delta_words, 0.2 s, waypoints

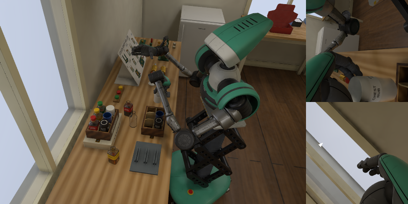R -24 676 1213, -21 -10 -97, -92 -31 23, 96, tips 15 -12 123, 21 106 124, 4 106 125, -13 107 122, -28 104 102. L 81 812 1038, -30 88 36, -79 -1 -62, 43, tips 15 -16 124, 24 -74 126, 6 -74 125, -10 -42 56, -22 -42 51. Base. Camera 1061, 3 66 75, 100 -5 0

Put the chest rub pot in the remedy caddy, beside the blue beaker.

R right 0 L right 19 down 30 away 19 cw 5 close 15t501485498i499508499m500506498r500500500l500500500 B500500500
